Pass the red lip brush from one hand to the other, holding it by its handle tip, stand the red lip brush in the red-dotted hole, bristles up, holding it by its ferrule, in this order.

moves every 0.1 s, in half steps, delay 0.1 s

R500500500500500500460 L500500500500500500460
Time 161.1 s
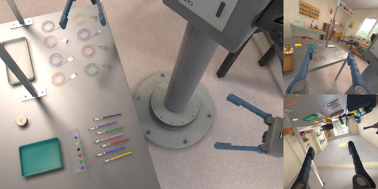C567 R460702397503507400599486502124e524735497 L563685310406507533532488594124e655733345

R501500494500498502460 L493508491500500500460
R502502486501494506460 L482520477500500500460
R503504470502488514500 L462540459500500498500
R506508452504482525460 L442558446499498496500
R506510436505474533460 L425570451498496488500
R508510426504470539460 L412576469495490479500e477502470
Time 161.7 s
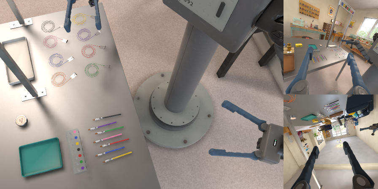C567 R460702393507508401599492507084e520735496 L558689305406507534532488594124e653733342

R509510422503468541460 L400580492495486467460e477500470
R509512422505468543470 L390584506492484460460e471500465
R509512420505468543500 L382588513493482454460e467496454
R509512420505468543500 L378590517491482454460e456494444
R509514420505468543500 L377590518492480452464e444492436
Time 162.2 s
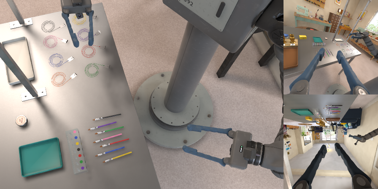C567 R462704379525514404595518527030e499734493 L539705302407526527524485596036e648733335

R509512420505468541500 L377590518492480452500e426492429
R509514420505468543500 L377590518492480452500e409492426
R507514420505468543500 L378588517492480452500e391490425
R507514420505468543500 L378588517492480452500e378484425
R507512422505466543500 L377586518490480452500e372466414
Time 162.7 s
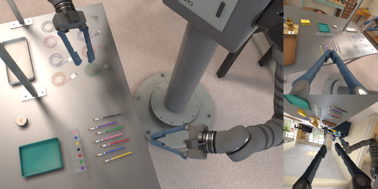C567 R464707365538524411580539545030e477729484 L518721305416552517509484598000e634732322

R507512422505466543500 L377588518490482452500e368444405
R507512422505468543500 L380588517490482452500e360428404
R507512420505468543500 L388586516491482456500e360420414
R507512420505468543500 L400582514492484460500e367420432
R504512426504470539500 L426570508493486468500e394436454
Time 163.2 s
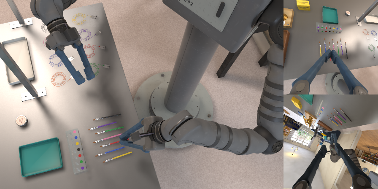C567 R466709348548541422551559563030e459721469 L492739308438578504492489599000e609723305

R505510434504472535500 L451552504e429458474
R504508450504480527500 L475534502498494489500e463476488
R502504466503486519500 L488518502e485486491
R501502482500494510500 Le495490491
hold
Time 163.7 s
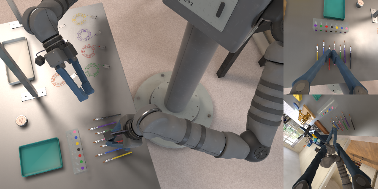C567 R467711336551553432526565571030e450714454 L482749309450586498484493599000e595714298

hold
hold
R500500498 L500502500
R501500496500498502500 L502508500
R502502490501496504500 L502520500e507498497
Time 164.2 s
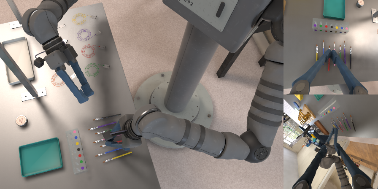C567 R467711335550554432524566571030e449713453 L482750310450586498484493599000e595713298

R503504484500492510500 L502536500e509496493
R502504476502490512500 L500546500e510492491
R501504472501488516500 L500546500e509492493
R501504468503488517500 L502536500e510492491
R501506468503486519500 L516522503e517486484
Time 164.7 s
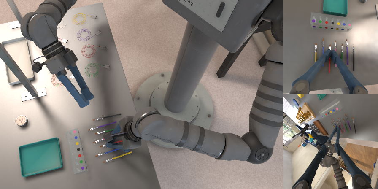C567 R467712331550558436515567572030e447711448 L482757310450586498484493599000e596713297

R501506468503486519500 L531512507e530480479
R501506468501486518500 L554504515e550482478
R501506468501486518500 L574504520
R502504466501486518500 L589504525
R502504466501488518500 L595504526
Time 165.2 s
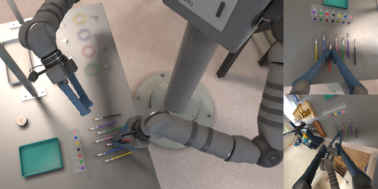C567 R467713325548565441501567574030e445706440 L490758312449586498484493599000e603710294

R503506468503488517500 L593504525
R503506470501488516500 L589504525
R502504476502490512500 L572504520
R501502482 L552504515500500498507
R500502490501496504500
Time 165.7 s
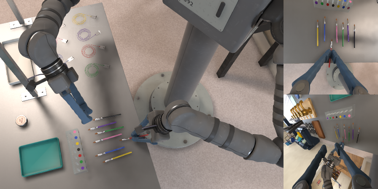C567 R468714320546570445488566574030e443702432 L505758316449586497484494599000e618709293

L515504505
R500500498
hold
hold
hold
hold
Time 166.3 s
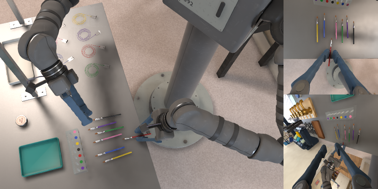C567 R468714319546571446486565574030e443701431 L509758318449586498484493599012e621708293

L516498501506498499500
L534496504512498500500
L548500506518496503500
L551506508518496503500
L538514506514496502500
L521518506
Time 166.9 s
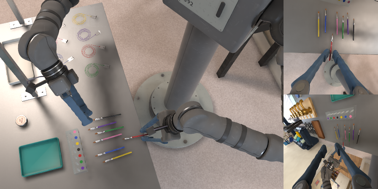C567 R468714319546571446486566574030e443701431 L514758318449586503483486598013e628707294

hold
L502508500
hold
L500502500500500500487
hold
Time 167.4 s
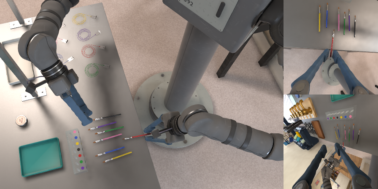C567 R468714319546571446486565574030e443701431 L517761319448585505482483597013e632708295

L500500500
hold
hold
hold
L497466491499504504500
L495436481496508510500
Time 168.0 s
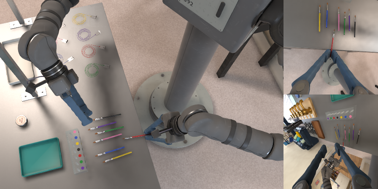C567 R468714319546571446486565574030e443701431 L517761319448585505482483597003e632708295

L490414460493514517500
R502500498 L485414443490520527500
R514504490 L482418426487526532500
R532506477 L479422418484530538500
R562512453e524518453 L480424414483532540500
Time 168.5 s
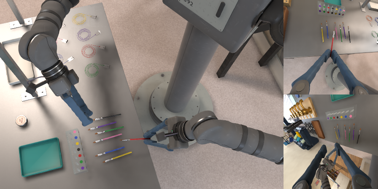C567 R469714318546571446486565574030e443701430 L515746310438578507495487599003e637701292

R588518435e535524433 L479428416483532540500
R606522422e543528420 L482436426484526534500
R608522420e548524419 L485450441487520528500
R590518434 L490468462
R565512452 L495482479
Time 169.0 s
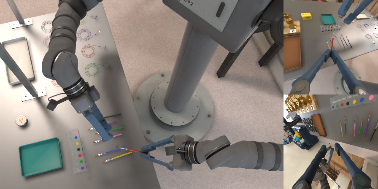C567 R486718306546571447486565574030e449705419 L511734296424564513515498599003e644694291

R537508472
R518504487
hold
hold
hold
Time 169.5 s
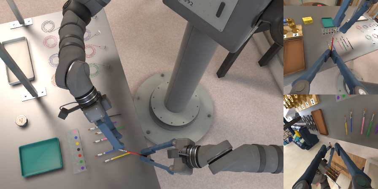C567 R492719301546571446486565574030e453706413 L511732294422562513516500599003e645693291

R505506493
R510514485500498498488
R520528475
R525536470
R523534473
R517526481
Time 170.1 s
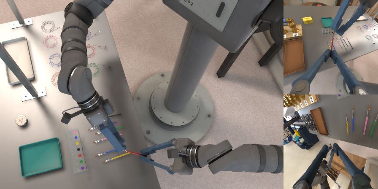C567 R495722298547571447486565574018e455707410 L511732294423562513516500599003e645693291

hold
R505508495
hold
R500502498498500500482
hold
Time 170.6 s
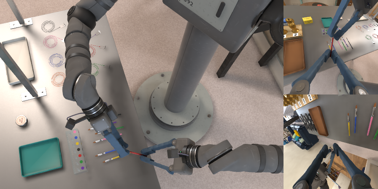C567 R497726296547571447486565574018e457708409 L511732294423562513516500599003e645693291

R500500500
hold
hold
hold
hold
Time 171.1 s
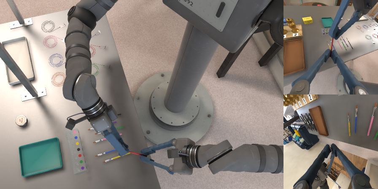C567 R497726296547570446486566574004e457709409 L511732294423562513516500599003e645693291

hold
L500500500500500500516
hold
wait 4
R496498501 L514504498
R489496502 L537508494498500498500
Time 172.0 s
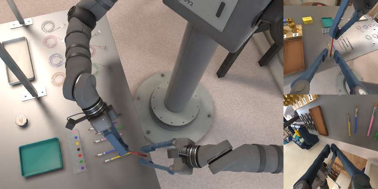C567 R497726296547570446486566574004e457709409 L511732294423562513516500599022e645693291

R479494503501500506500 L552502490499500492528
R469496501502498514500 L550488490496500485500
R457498501502496527500 L538470492496500477500
R447502500502492539500e475456490 L529458495494500473500
R441504501502490547500 L523452496495500471500
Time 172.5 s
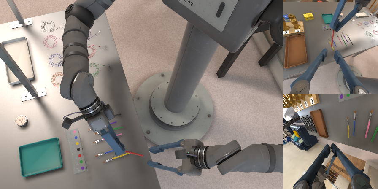C567 R493725296543573447482565574004e455706409 L519731293426566512516500599035e650688291

R439504500504490551500 L523452496497500471500
R437502500503490553500 L519456497496500475500
R435502500503490553500 L512468498
R435502500501490553500 L506480499498502489500
R435502500501490553500e473434494
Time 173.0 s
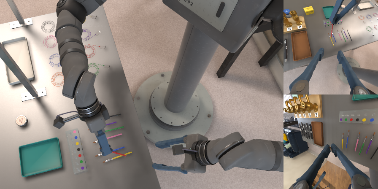C567 R482726296521584450457554572004e450696406 L523723292439578510516500599050e646682287

R437502500501490553500e471426493
R435500500503490553500e469414493 L500500500500500498500
R435500500503490553500e473408492 L500500500
R435500500503490553500e477404490
R435500500501490553500e482402489
